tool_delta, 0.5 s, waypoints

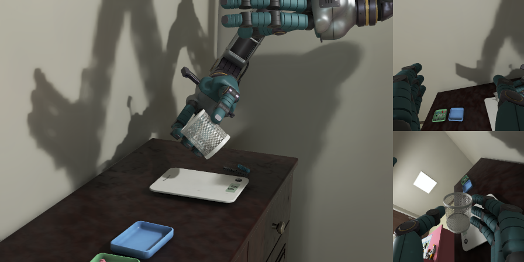R 31 477 1595, -19 22 -96, -62 73 29, 72, tips 0 -52 232, 37 49 235, 0 49 235, -37 48 235. L 100 171 1390, -98 14 17, 21 37 90, 202, tips 0 120 232, 37 -117 234, 0 -117 234, -37 -117 234. Camera 626, 1 29 96, 100 -3 0

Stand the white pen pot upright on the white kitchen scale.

R484542538494507417485t500512498i500493499m500492499r500494499 L500500500500500500500
